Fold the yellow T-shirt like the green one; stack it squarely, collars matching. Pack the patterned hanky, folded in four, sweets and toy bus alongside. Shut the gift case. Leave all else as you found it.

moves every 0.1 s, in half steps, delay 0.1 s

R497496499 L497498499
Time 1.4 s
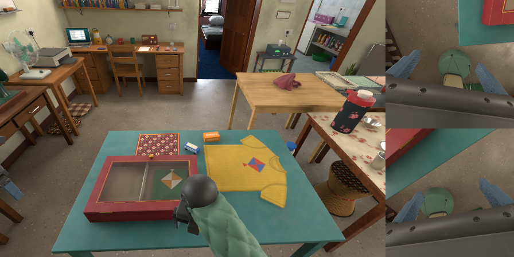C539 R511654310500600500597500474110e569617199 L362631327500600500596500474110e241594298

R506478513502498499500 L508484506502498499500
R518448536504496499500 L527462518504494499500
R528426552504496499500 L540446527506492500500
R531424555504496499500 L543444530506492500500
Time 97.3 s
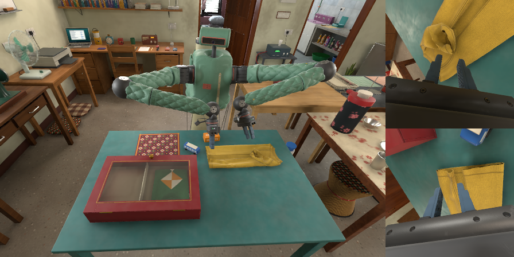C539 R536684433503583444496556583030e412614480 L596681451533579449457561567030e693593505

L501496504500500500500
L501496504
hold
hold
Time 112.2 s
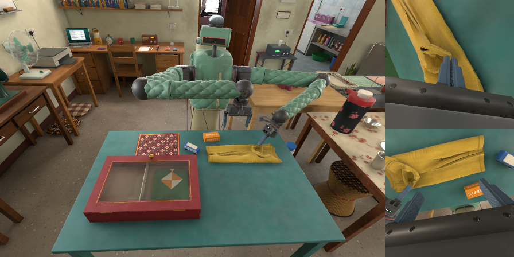C539 R565650441500600500400500495110e442609466 L613695454446574460558567547003e735631558

L496452495526486502500
L496452495523486501500e486468471
Re506500498 L497452490523486501500
L498450482528482501500
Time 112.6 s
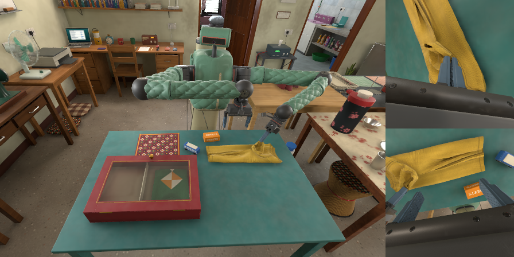C539 R565651441500600500400500495110e442608467 L613685452449580469550557565003e733624553

L497450472530478501500
L497450465529476499500
L496448463529476499500
L498446463529474499500
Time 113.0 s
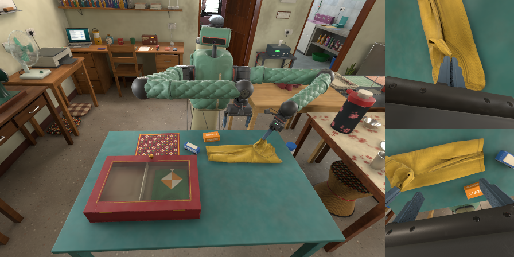C539 R565651441500600500400500495110e442608467 L613675446452585479538542583003e728617544

L498448463527474500500e469466451
L498456456527474500500e466466448
L498466448527472500500e459470440
L500472441527470500500e459476440
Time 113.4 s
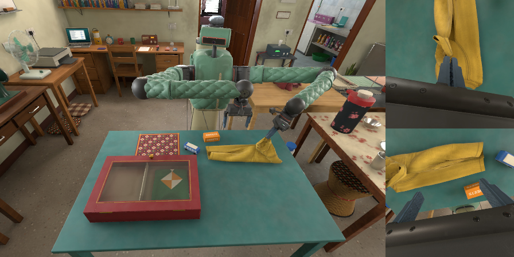C539 R565650441500600500400500495110e442608467 L613666437455588488521523595003e722610535

L499474439525470500500e457476440
L500472441525470500500e455476441
L498474444525472500500e454480442
L499488446523472501500e456490443
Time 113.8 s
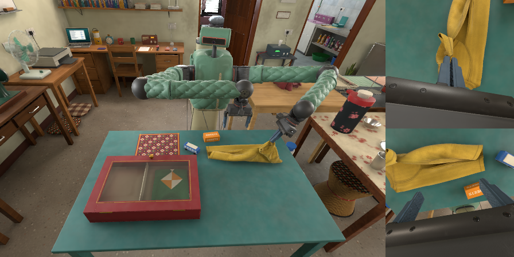C539 R565651441500600500400500495110e442608467 L613662425456590495503507600003e716605527

L499500446521472501500e459498446
L500508443521472501500e459504444
L499508446522474503500e457506445
L498508444522472503500e454506443
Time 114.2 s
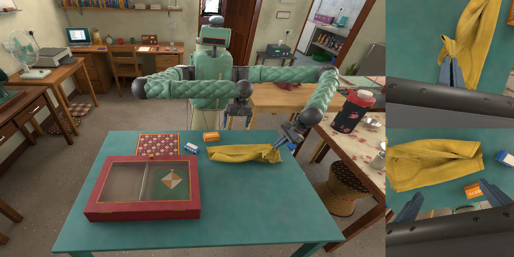C539 R565651441500600500400500495110e442608467 L614662412455589503480487597003e707603515

L499510446520474504500e455510445
L500520448521474501500
L501530451523476501500
L501536451523478501500
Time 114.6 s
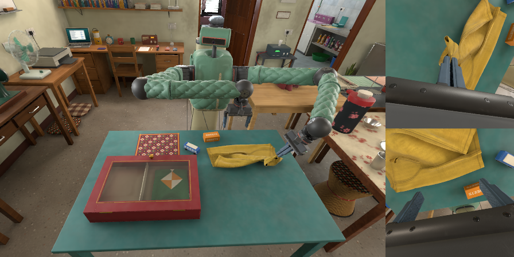C539 R565651441500600500400500495110e442608467 L614665401452587507465473590003e701604509

L501536451523478501500
L498538450523476501500e442530439
L498536454523478501500e445542442
L498536463523480501500e452562444
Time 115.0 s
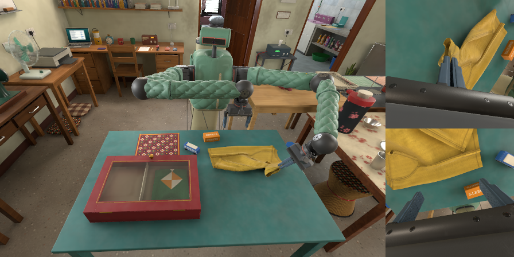C539 R565651441500600500400500495110e442608467 L615673391449585515452458577003e693608499

L501540470523480499500
L502540474522482497500
L498536475522482497500
L498536475523482499500e447554454
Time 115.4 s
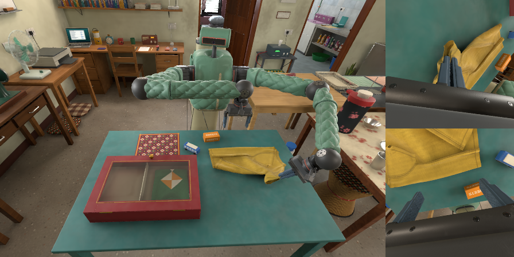C539 R566651441500600500400500495110e442607467 L615682383447582522442446561003e686617491

L499536477520484498500e450564455
L499532484516486497500
L499526490514488498500
L499520492511488496500
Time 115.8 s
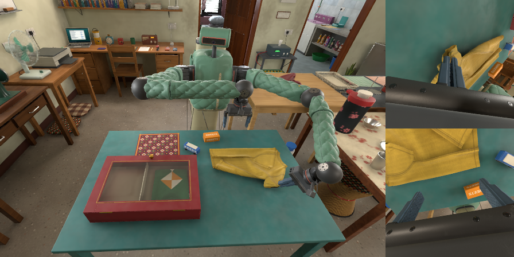C539 R565651441500600500400500495110e442607467 L615691378445579528435439544003e679626484

L498516494510490497500e463538472
L497510497506494498500e469536476
hold
hold
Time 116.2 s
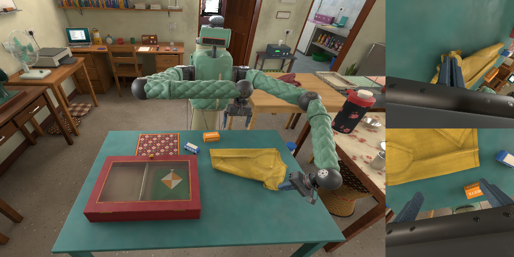C539 R565651441500600500400500495110e442608467 L615694377444578529432437537003e677630483

hold
hold
hold
L496502499499500496500
L495508497497500490500
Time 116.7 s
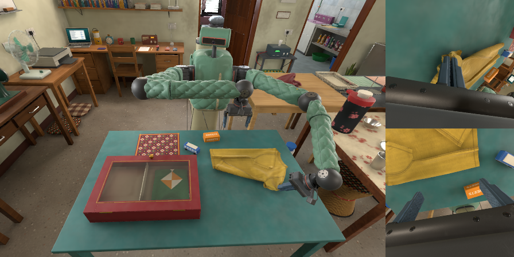C539 R565650441500600500400500495110e442607467 L615694376444578529432437537003e677630483

L494510496494500489500
L494510496494498489500
L496512495494498487500
L497510497494500489510
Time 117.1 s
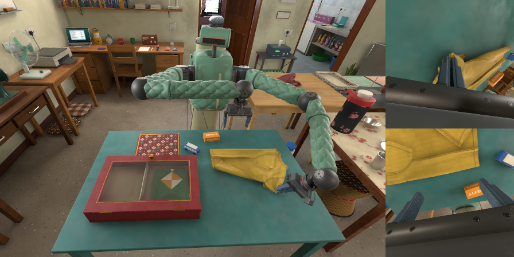C539 R565651441500600500400500495110e442607467 L614697375450583526427444538003e675628482

L497504497496500493506
hold
hold
L497496503500500500509
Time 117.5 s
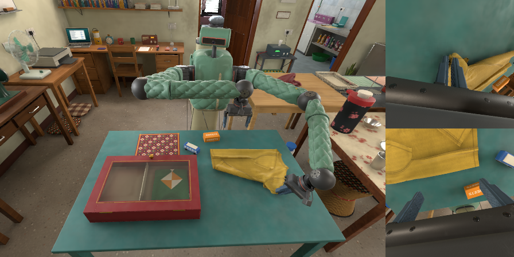C539 R565651441500600500400500495110e442607467 L614699374454585525425448540007e675628482

hold
L499494503
hold
L500494500500500500507
L506482498499500496500
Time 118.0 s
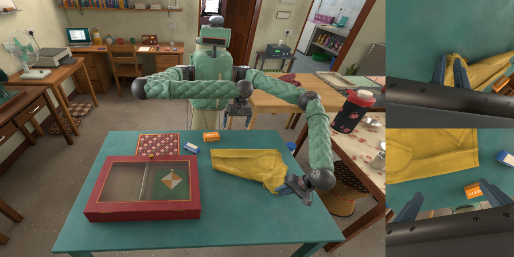C539 R565651441500600500400500495110e442607467 L614698374454585525425448540023e675628481

L511468494498500494507
L515460493496500495500
L515460495496502493510e475488487
L514460504491514492500e477482488
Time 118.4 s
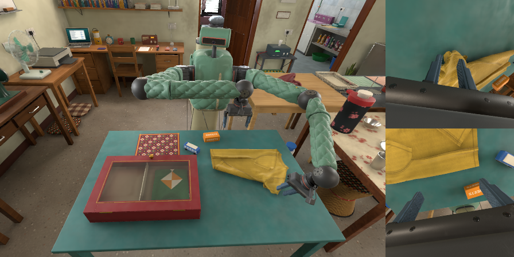C539 R565651441500600500400500495110e442607467 L616694373456587524423450540030e674625482

L511462515487528492510
L513464521484534490500
L513464521484534490510
L513462521484534490500
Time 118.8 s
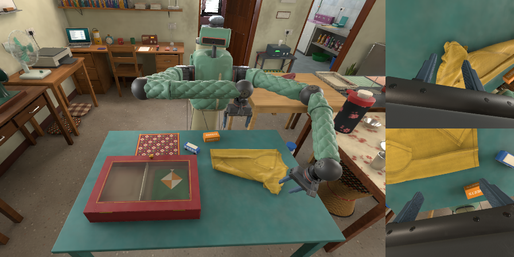C539 R565651441500600500400500495110e442607467 L619687375465591523428458556050e676619484

L511462522486536490510e492476502
L511462522486536488500e494478502
L511460520484536489510e497478503
L513464521484534490500
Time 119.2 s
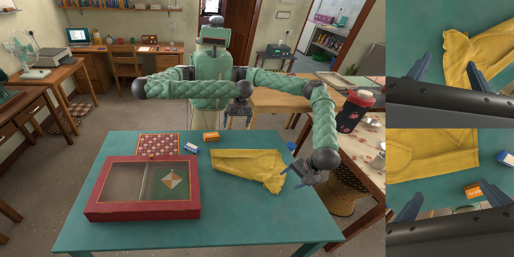C539 R565650441500600500400500495110e442607467 L622680378477595520443470576070e679612487

L513464519484534490510
L513464519486534490500
L510462518486534490510
L510462518484534490500e505482509
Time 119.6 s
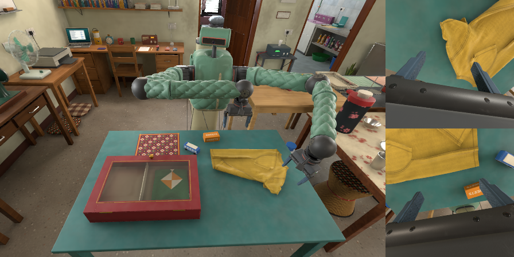C539 R565650441500600500400500495110e442607467 L625673382488598513462483591090e683606491

L511460520484536490510e508482512
L511460520484536490500e508484512
L510464518487532492500e508490510
L506476511492520494500
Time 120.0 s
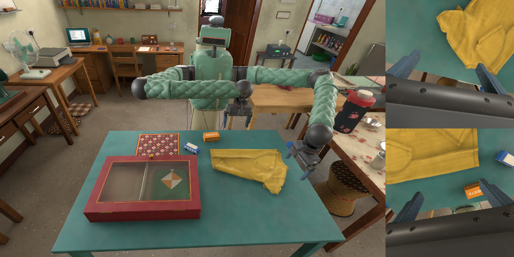C539 R565651441500600500400500495110e442608467 L628664386498600502489497599110e688599498

hold
hold
hold
R497506499495514497495 L499504503504494501495
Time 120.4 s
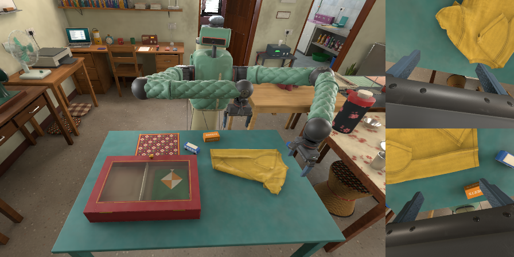C539 R565651441500600500400500495110e442608467 L628663387500600500495500600110e689599499

R499514496490530495490 L499508503508490504490
R498518494487538494500 L498512501510488505500
R499518492485538494495 L499512498510488505495
R498518492485536494500 L499512498510488505500
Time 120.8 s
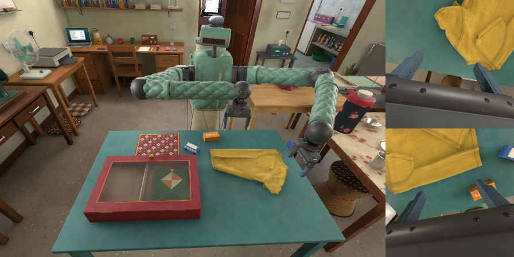C539 R565653440502600494401503512100e441608467 L629665387498600505489495599100e688601497

R498518492485536494495 L500510500510488505495
R498518494487538492500 L500510500510486505500
R498518494487538494495e502500499 L499510498510486505495
R496518493485538494500e504500499 L500512500512488504500
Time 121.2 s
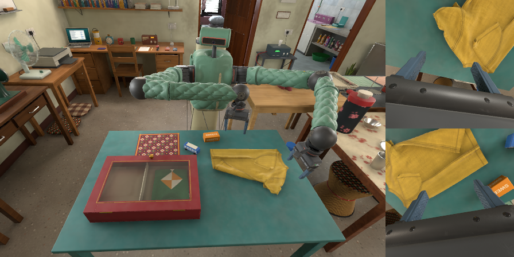C539 R566658438503599483408509537090e439608468 L629668386493599512481487597090e686604495

R498516492485536494495 L500512500509488503495
R498518492487536494500 L498512501509488503500
R496518493487536494495 L499510498510488505495
R496518495485536494500 L499510498510488505500e475522476
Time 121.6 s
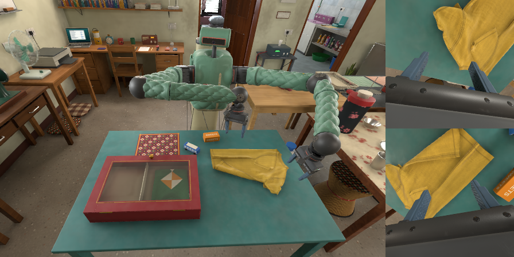C539 R565663436501596472424519562075e439607468 L629672385488597519472478593075e684607492

R496518495485536494495 L499510498510488505496e473520475
R496518493485538494500 L498510501510488505500
R496516493487536494496 L500512500510488505495
R496516493487538494500 L500512500512488504500
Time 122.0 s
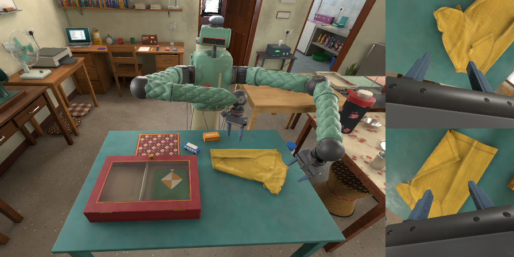C539 R565667434497593463443529577066e441607467 L629674385482595525465470589066e683610490

R494518496488538496495 L499510498511488503495
R494518496486536496500 L497510499509488503500
R496516495485536494495 L497510499510488505495
R494516496485536494500 L498510501510488505500
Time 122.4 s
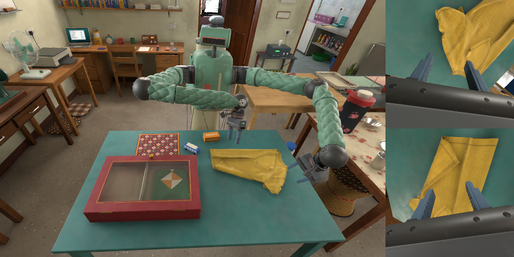C539 R564671432489589456467538586056e445608466 L630678384477592531458462582056e681614488

R494518496487536494495e526512489 L497510499510488505495
R494518496485538494500 L499510498510488505500
R494516496485538494495 L499510498510488505495
R494518496487538494500 L499510498509488503500
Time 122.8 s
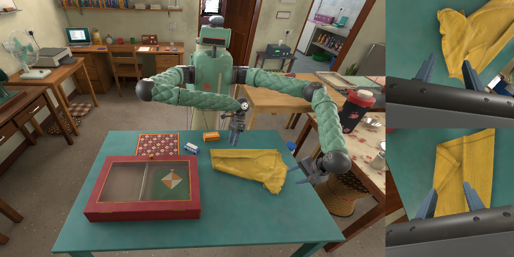C539 R563675431482586452489547588051e449609465 L630680383471589535454455576051e680617487

R494518496487536494495 L499512498509488503495
R494518496486536496500 L499510498510488505500
R492516496486536496495 L500510500510488505495
R495518497487538494500e532510489 L498510501510488505500e469526475
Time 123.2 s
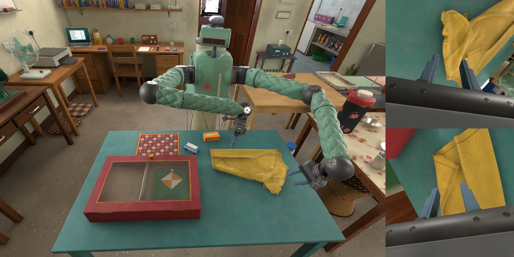C539 R562679430472582450514555582041e454611463 L630683382465585539449448569041e678620485

R495518497487536494495e538484494 L497510499510488505495e467528477
R495516497485536494500e541472497 L497508497510486505500
R495516497485538494495e548466499 L499510498512486504495
R495518497487538494500e543486496 L499510498511488503500
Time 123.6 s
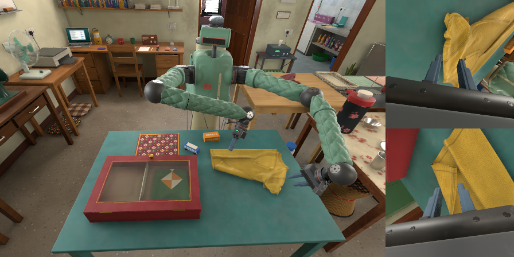C539 R562684428463579451537561570031e460608462 L630686381458581541445441559031e677623483

R494516500488534496500e539492496 L497510499509490503500
R494512500492522496500e530498496 L498506501505492503500
Re516500497
L499494504500500500500
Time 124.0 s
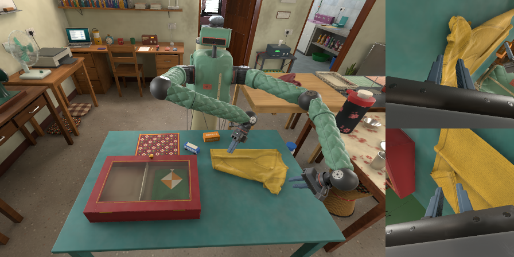C539 R561688428454576454554565554026e467603462 L630689380452577543443436551026e676627482

hold
hold
R497502499 L489498497497514499500
R496504499500498500500 L481498494497530499500
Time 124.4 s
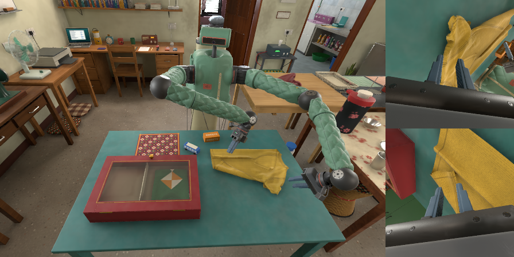C539 R561687428454576454554565554026e467603462 L630688381453577544443436551026e674627481

R493506498 L472498492497536499500
R492506496500498500500 L475498494496536499500
R495506497500498500500 L477498495495538497500
R496506499500498500500 L477496495495538497500
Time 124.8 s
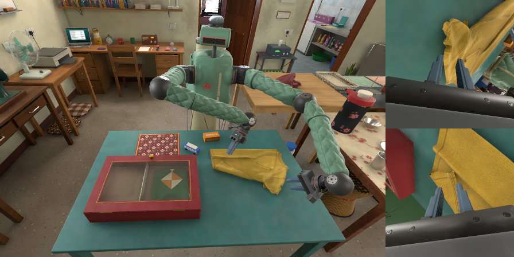C539 R560689427455576454553565555026e466604462 L626689378463578551456437564026e665628476

R494506500500498500500 L477496493495536497500e405516462
R493506498500498500500 L477498493496536499500
R493506498500498500500 L475498494497538497500
R495506497500498500500 L477500493497538497500e402522471
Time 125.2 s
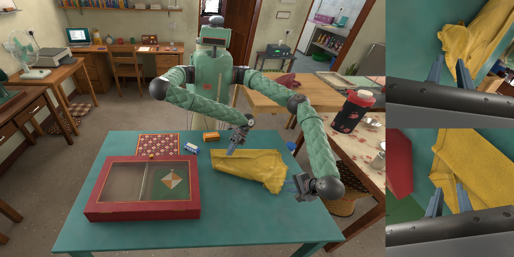C539 R559691426455576453552565556026e465605462 L622689376479580556474440575026e653628471

R495506497500498500500 L479500492495536497500e402508471
R493506498500498500500 L479496492495536497500e406510476
R493506498500498500500 L476494491495536497500e406520476
R493508498 L479498492496534499500e417528479
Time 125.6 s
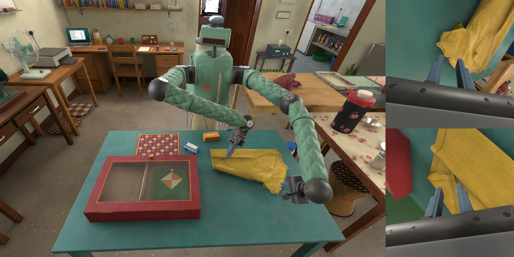C539 R558693425456576453551565556026e465606462 L617689374495582558495442581026e640625467

R492510496500498500500 L488508502497522499500e446528488
R491512492 L498518513
R491512492 L502520518
R491512492 L502518518
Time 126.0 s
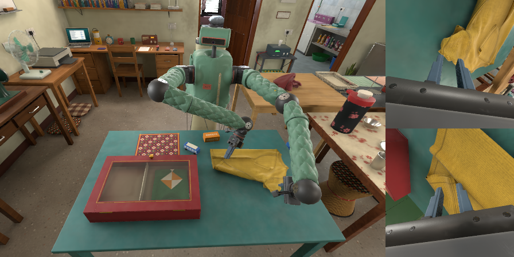C539 R557696424456576452551565557026e464607461 L615691373505582556507443582026e636624467

R489512493 L500518519
R489510493 L500518519
R492506494 L499514515
R492502496 L501508510
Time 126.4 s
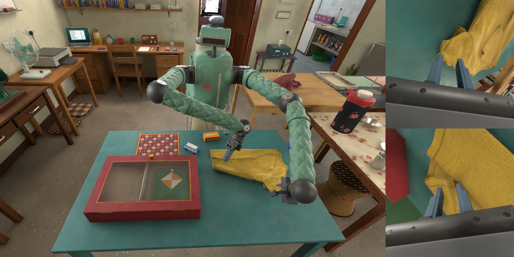C539 R555698422456576452551565557026e463609461 L615696376505582556507443582026e641624468

R492502494 L501506508
R492502494 L499504509
L498502507
hold
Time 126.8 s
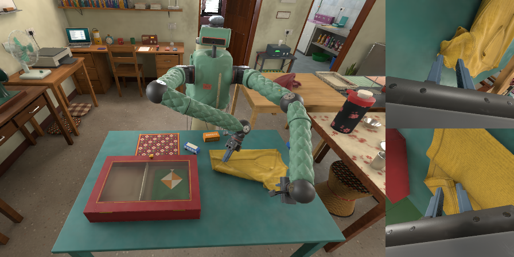C539 R554699421456576452551565557026e462609461 L615698378505582556507443582026e643624468

hold
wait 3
L499496504
hold
hold
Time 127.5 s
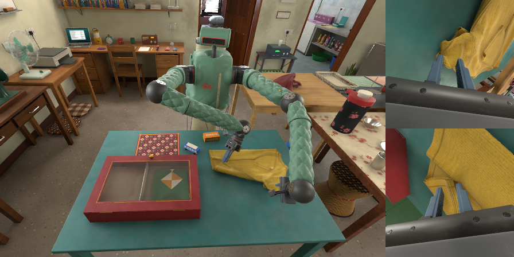C539 R554699421456576452551565557026e462609461 L615698378505582556507443582026e643624468

hold
R496502499506500492500 L497498505494500500500
R495504497510500486500 L497498505488500502500e499500498
R492506496514500485500 L499498504486500502500
R493506498514500485495 L499496503486500502496
